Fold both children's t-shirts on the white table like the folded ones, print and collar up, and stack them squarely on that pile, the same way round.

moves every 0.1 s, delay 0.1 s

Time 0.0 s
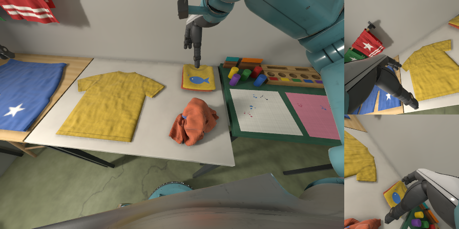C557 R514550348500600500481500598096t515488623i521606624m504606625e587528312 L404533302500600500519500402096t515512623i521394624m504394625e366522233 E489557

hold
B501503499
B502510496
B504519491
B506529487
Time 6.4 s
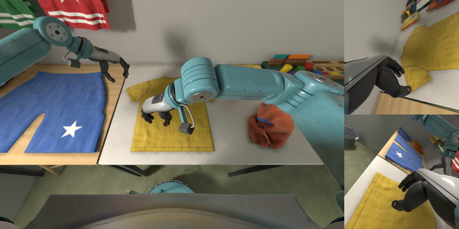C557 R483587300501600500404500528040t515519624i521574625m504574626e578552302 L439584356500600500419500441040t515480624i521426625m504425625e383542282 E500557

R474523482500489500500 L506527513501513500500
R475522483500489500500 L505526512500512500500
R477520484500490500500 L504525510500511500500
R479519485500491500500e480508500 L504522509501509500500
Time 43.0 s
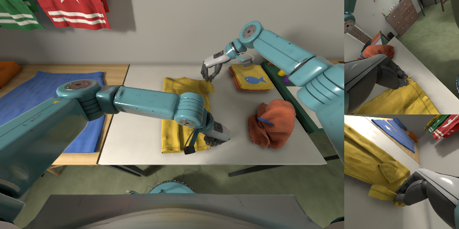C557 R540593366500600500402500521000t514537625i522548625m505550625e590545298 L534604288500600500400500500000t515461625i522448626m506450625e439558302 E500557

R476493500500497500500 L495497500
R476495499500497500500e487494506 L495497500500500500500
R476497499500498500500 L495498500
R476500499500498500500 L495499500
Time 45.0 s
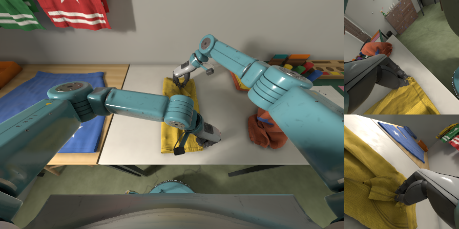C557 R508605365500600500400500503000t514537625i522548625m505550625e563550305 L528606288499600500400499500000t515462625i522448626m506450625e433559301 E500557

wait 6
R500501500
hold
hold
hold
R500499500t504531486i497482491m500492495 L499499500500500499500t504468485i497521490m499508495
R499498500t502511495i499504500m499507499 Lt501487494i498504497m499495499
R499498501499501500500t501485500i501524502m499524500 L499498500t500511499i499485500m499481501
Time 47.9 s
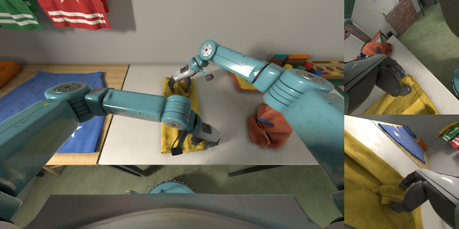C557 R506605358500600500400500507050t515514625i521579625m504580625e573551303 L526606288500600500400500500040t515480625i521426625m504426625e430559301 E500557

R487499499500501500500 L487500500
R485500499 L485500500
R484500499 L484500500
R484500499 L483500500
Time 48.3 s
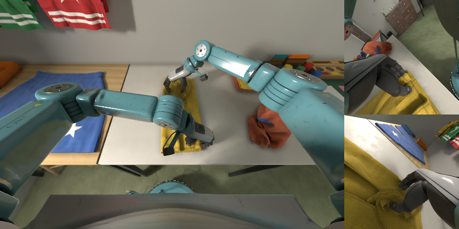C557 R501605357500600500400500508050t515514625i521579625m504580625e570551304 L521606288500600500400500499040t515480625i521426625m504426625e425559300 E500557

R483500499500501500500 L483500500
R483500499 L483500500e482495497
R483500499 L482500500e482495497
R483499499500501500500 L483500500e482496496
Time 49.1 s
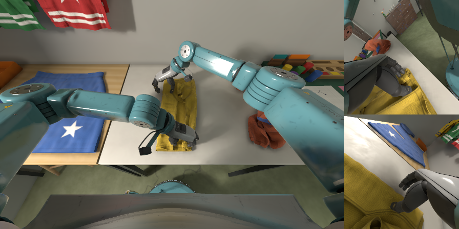C557 R487604356500600499401500510050t515514625i521579625m504580625e559550305 L506605288500600500400500500040t515480625i521426625m504426625e410557297 E500557

hold
R500499500
hold
hold
hold
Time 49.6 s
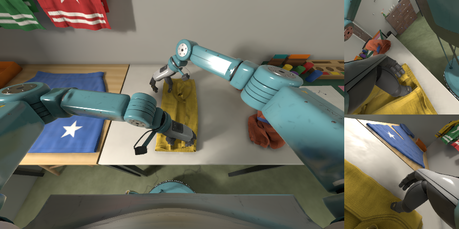C557 R485603356500600500401500510050t515514625i521579625m504580625e557549305 L505604288500600500400500500040t515480625i521426625m504426625e409556297 E500557

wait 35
R504497501500501499500t500503500i500498500m500498500 L500498500
R507495501t500505500i500495500m500495500 L501496500500500502500
R510493502500501498500 L502495500
R511492502500501497500t500504500i500498500m500499500 L502494500500500503500
R511492502499501497500t501513498i500492499m500497499 L501494500500500503500
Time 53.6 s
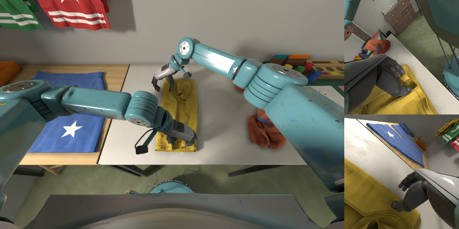C557 R488601357502600500401502511043t515518625i521575625m504576625e559548305 L505603288498600500400498500040t515480625i521426625m504426625e410555298 E500557

R511493502499501497500t500503500i500498500m500499500 L502495500500500503500
R513493503500501497500t500498500i500501500e507491501 L503495500500500503500
R514494502500501497500e508491502 L503496500500500503500
R514495502500501497500 L503497500500500503500
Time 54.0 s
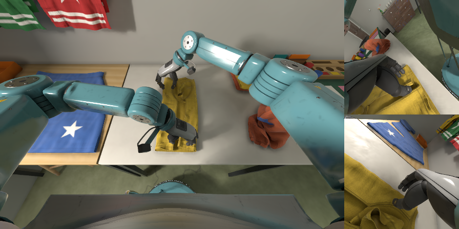C557 R493598358507600499401507513035t515524624i521572625m504574625e562545306 L506601288494600500400494500040t515480625i521426625m504426625e413552299 E500557

R516498503499501497500 L503498500500500503500
R518499503 L503499500
R520500502 L504500500
R522500503 L505500500
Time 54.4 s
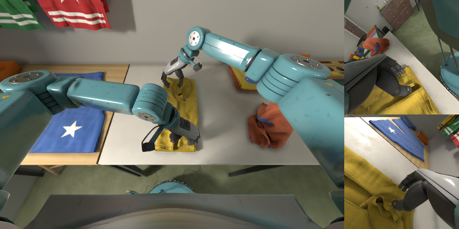C557 R500596358510599498402510514040t515520624i521574625m504575625e566543306 L507600288490599500401490500040t515480625i521426625m504426625e416551301 E500557

R524501503 L506501500
R525501503 L506501500
R526501503 L506501499
R525501503 L506500500
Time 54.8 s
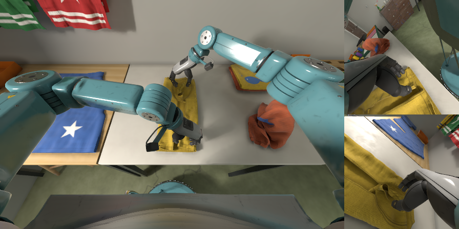C557 R510597360510599498402510514040t515520624i521574625m504575625e573544304 L509600288490599500401490500040t515480625i521426625m504426625e419551302 E500557

R523502503e514498496 L506501500
R520503502 L505501500
R517503502 L504502500
R512506501 L502503500
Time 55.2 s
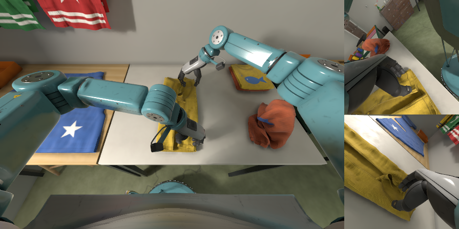C557 R520597361510599498402510514040t515520624i521574625m504575625e579544303 L512600288490599500401490500040t515480625i521426625m504426625e421551302 E500557

R508509501 L501505500
R503513501 L500509500
R500516500 L499511500
R492512500 L494508500
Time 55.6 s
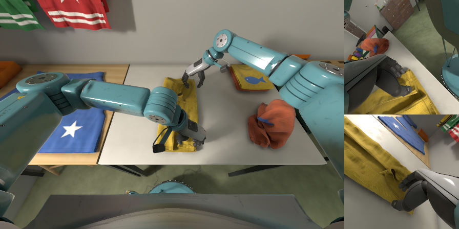C557 R524601361510599498402510514040t515520624i521574625m504575625e580546302 L512603288490599500401490500040t515480625i521426625m504426625e422553302 E500557

R485504500 L488503500
R479500499 L483500500
R476500499 L482500500
R477501500 L484500500
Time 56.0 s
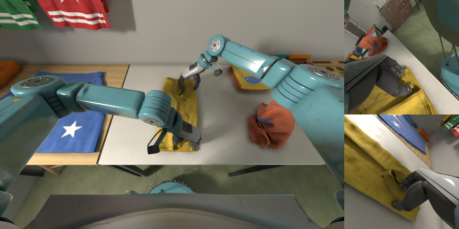C557 R518604361510599498402510514040t515520624i521574625m504575625e576548303 L508605288490599500401490499040t515480625i521426625m504426625e417554300 E500557

R479500500 L487500500
R481500499 L489500500
R481500500 L490500500
R483500500e487496503 L490499500e491495498
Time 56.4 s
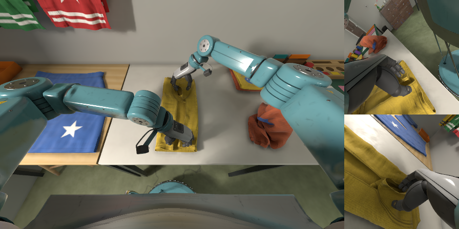C557 R509604361510599498402510514040t515520624i521574625m504574625e570548304 L502605288490600500400490499040t515480625i521426625m504426625e411553298 E500557

R484500499 L491499500e491494498
R485499499 L492499500
R486499499 L492499500
R488498499 L491497500
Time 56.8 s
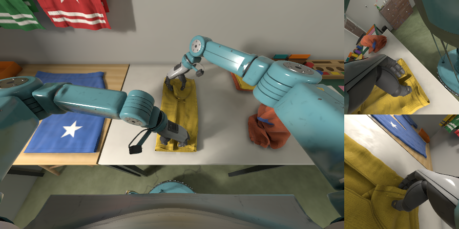C557 R502604361510599498402511514040t515520624i521574625m504574625e564547305 L498604288490599500401490500040t515480625i521426625m504426625e407552297 E500557

R490496499 L492495500
R490493499 L493493500
R492493498 L493493500
R495495499 L495496500
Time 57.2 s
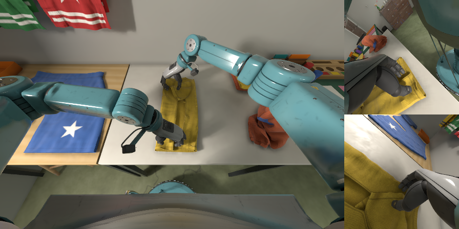C557 R497603360510599498402510514040t515520624i521574625m504574625e560546306 L494602288490600500400490500040t515480625i521426625m504426625e403550296 E500557

hold
hold
hold
R508495494501503501500 L494496502500496499500
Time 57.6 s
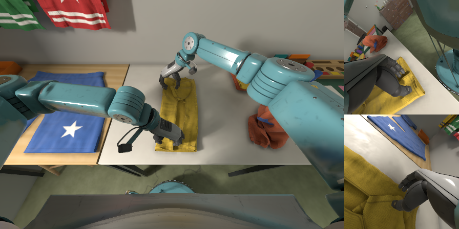C557 R496601360510599498402510514040t515520624i521574625m504574625e560545306 L493601288490599500401490500040t515480625i521426625m504426625e402549295 E500557

R516490488501507502500 L488491505501492498500
R521487484501510503500 L485489506501490497500
R522487482501511503500 L484488506500489497500
R523488480501512504500 L483489507500488497500
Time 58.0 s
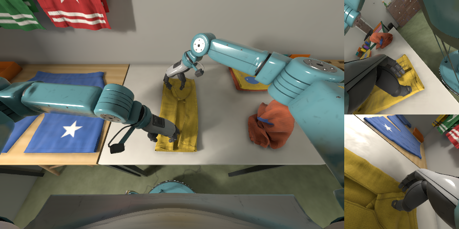C557 R502597355507600499403507525040t515520624i521574625m504574625e573544304 L488598290493600500401493488040t515480625i521426625m504426625e396548292 E500557

R522489478501513504500 L484489508501487497500
R518491476501514504500e537491485 L488492508501486497500
R513494474500514503500 L492495509501485497500
R509497473500514502500 L496498509500484498500
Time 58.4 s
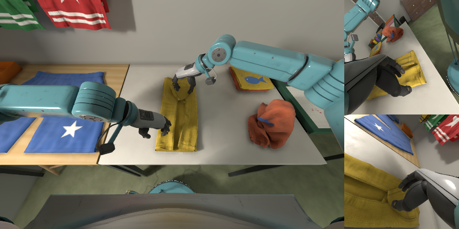C557 R511593345501600501410501544040t515520624i521574625m504574625e591542298 L483594293498600500405498468040t515480625i521426625m504426625e388547286 E500557

R506500472499514501500 L499500509500483499500
R505501472499514501500 L501500510501483500500
R504502472499514500500 L501501510501483500500
R503503472500514500500 L502502509500483500500
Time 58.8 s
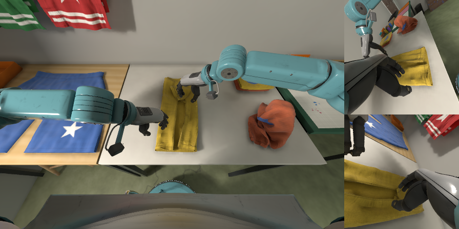C557 R514593334500600501421499561040t515520624i521574625m504574625e600541293 L482593297500600500416500446040t515480625i521426625m504426625e388549285 E500557

R503503472500514500500e506502495 L502503509500483500500
R502504472499514500500e504503497 L502503509500483500500
R502505473499514500500e501506499 L503504509500484500500
R502507475499513500500e499509500 L504506509500485500500e514505509
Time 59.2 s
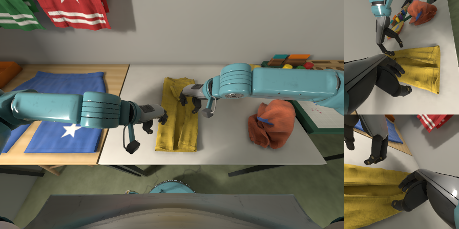C557 R515594321500600500436500576040t515520624i521574625m504574625e603542291 L483595301500600500433500426040t515480625i521426625m504426625e392552288 E500557

R501508477500512500500e497509501 L505507508500486500500
R500508478500510500500 L505506507501487501500
R500508479500509500500 L505507506501488501500
R501509482500509500500 L506507506500490500500
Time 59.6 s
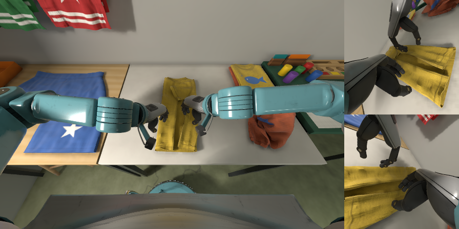C557 R516597311500600501449499586040t515520624i521574625m504574625e602546291 L485597305499600500449500414040t515480625i521426625m504426625e398555292 E500557

R500508485499508500500 L505506505500492500500
R500505491 L503504502500495500500
R500501497500501500500
L500500500
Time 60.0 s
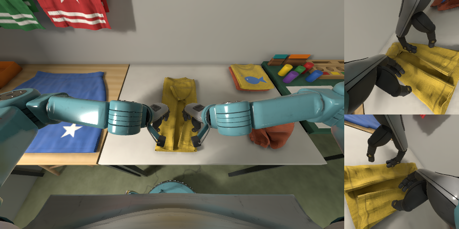C557 R516600306500600500457500590040t515520624i521574625m504574625e600550291 L487599306500600500458500409040t515480625i521426625m504426625e403558293 E500557

R500500500
B499500500
B490500500
B476500500
B464500500
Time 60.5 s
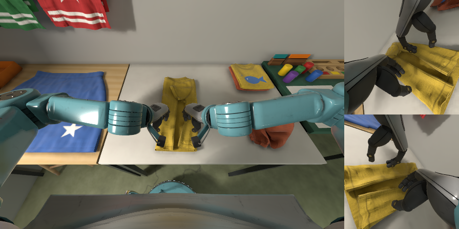C557 R516600306500600500457500590040t515520624i521574625m504574625e600550291 L487600306500600499458499409040t515480625i521426625m504426625e403558292 E500557

B461500500
B468500499
B484500499
hold
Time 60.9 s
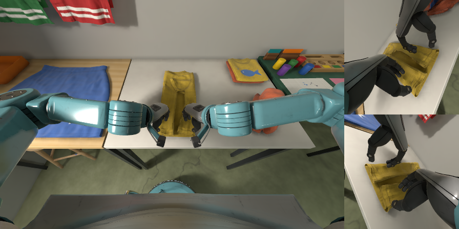C557 R516600306500600501457499590040t515520624i521574625m504574625e600550292 L487599306500600500458500409040t515480625i521426625m504426625e403558294 E500557

hold
hold
hold
hold
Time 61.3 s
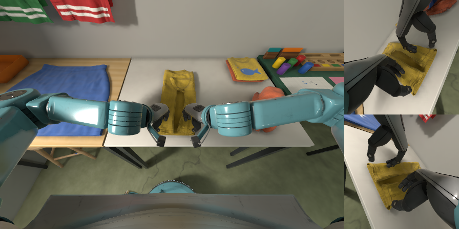C557 R516600306500600500457500590040t515520624i521574625m504574625e600550291 L487599306500600500458500409040t515480625i521426625m504426625e403558293 E500557

hold
R500509501 L499509501
R499517502 L499518502
R499519502 L499520502
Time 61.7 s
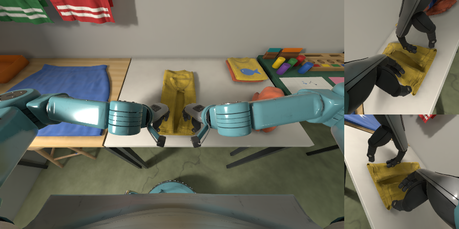C557 R516601306500600500457499590040t515520624i521574625m504574625e600551291 L486601306500600500458500409040t515480625i521426625m504426625e403559293 E500557

R499515502 L499516501
R500508500 L499509500
R501503500
L500500501
